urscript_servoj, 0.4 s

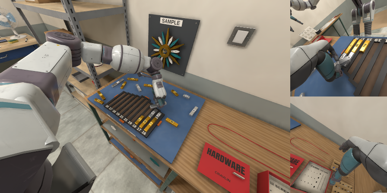R joints 14 89 19 130 -106 72 -138, 556 -414 319, 0 0 -100, 100 0 0, 119, tips 21 -14 152, 30 130 154, 6 130 155. L joints 108 59 -109 94 134 -72 -101, 593 285 74, -6 -10 -99, 50 86 -12, 5, tips 24 -40 133, 27 -75 135, 9 -56 79. Torso joints 498. Base. Head 39 44. Camera 167 51 619, 56 45 -70, 63 -78 0
servoj([0.2461, 1.5607, 0.3326, 2.2662, -1.8579, 1.2518, -2.4048]) # right
rq_move(0) # right
set_thumb([0.021, -0.014, 0.152]) # right
set_index([0.030, 0.130, 0.154]) # right
set_middle([0.006, 0.130, 0.155]) # right
servoj([1.8924, 1.0375, -1.8946, 1.6434, 2.3347, -1.2590, -1.7654]) # left
rq_move(244) # left
set_thumb([0.024, -0.040, 0.133]) # left
set_index([0.027, -0.075, 0.135]) # left
set_middle([0.009, -0.056, 0.079]) # left
set_torso([0.498])
set_base([0.000, 0.000, 0.0000])
set_head([0.6776, 0.7740])

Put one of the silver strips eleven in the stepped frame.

servoj([0.2465, 1.5621, 0.3329, 2.2672, -1.8583, 1.2529, -2.4037]) # right
servoj([1.8809, 1.2089, -1.8888, 1.7949, 2.2983, -1.0526, -1.5565]) # left
rq_move(255) # left
set_thumb([0.024, -0.045, 0.131]) # left
set_index([0.027, -0.071, 0.133]) # left
set_base([0.000, 0.000, 0.0001])
